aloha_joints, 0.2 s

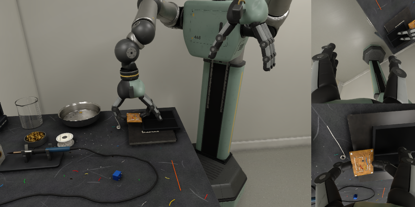R joints 107 -12 -139 44 -54 50 21, 683 11 35, 0 8 -100, -71 70 6, 43, tips 0 -33 130, 23 86 141, 0 27 130, -23 86 141. L joints 142 21 -145 69 -84 54 -153, 597 312 281, 0 0 -100, 0 -100 0, 126, tips 0 76 145, 23 -74 147, 0 -74 147, -23 -74 147. Torso joints 655. Camera 1200 501 433, -72 -55 -43, -61 79 0
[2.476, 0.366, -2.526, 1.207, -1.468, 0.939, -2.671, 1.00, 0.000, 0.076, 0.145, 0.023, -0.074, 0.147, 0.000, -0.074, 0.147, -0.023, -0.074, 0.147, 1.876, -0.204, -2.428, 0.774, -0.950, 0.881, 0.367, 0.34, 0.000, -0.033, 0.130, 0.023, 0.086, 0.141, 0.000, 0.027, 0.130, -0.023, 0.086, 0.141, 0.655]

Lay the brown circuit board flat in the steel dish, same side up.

[2.477, 0.368, -2.525, 1.209, -1.468, 0.938, -2.670, 1.00, 0.000, 0.076, 0.145, 0.023, -0.074, 0.147, 0.000, -0.074, 0.147, -0.023, -0.074, 0.147, 1.915, -0.147, -2.377, 0.838, -0.960, 0.812, 0.282, 0.22, 0.000, -0.030, 0.129, 0.023, 0.079, 0.144, 0.000, 0.021, 0.128, -0.023, 0.079, 0.144, 0.655]
